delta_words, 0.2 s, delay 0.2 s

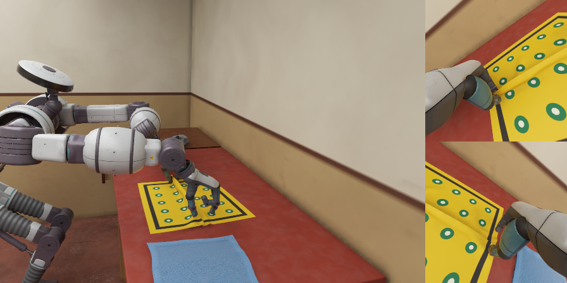R -11 531 1051, 1 100 0, 94 -1 35, 26, tips 21 26 153, 22 90 155, 8 55 93. L -159 557 1394, 0 100 -1, -94 -1 -35, 0, tips 22 -50 152, 25 -69 154, 9 -55 79. Base. Camera 1379, 1 26 97, 100 -4 0

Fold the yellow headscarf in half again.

R left 3 up 3 near 1 open 1t500500500i500500500m500500500 L up 15t501492497i502509497m500499499 B500500500
